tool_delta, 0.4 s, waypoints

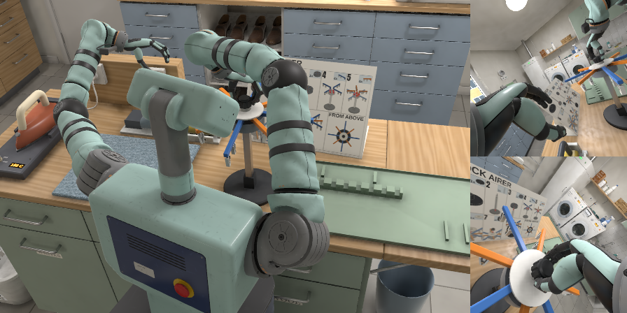R -20 669 1045, -2 100 1, 99 2 16, 32, tips 12 18 104, 20 62 105, 5 61 105. L -283 664 1266, 49 84 -23, -87 43 -25, 48, tips 13 -9 104, 18 -70 105, 3 -70 105. Base. Camera 1879, -4 64 77, 100 7 0

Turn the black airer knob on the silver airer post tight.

R500500499500499465506t500497500i500503500m500503500 L500500500500500500501t500500500i500500500m500500500
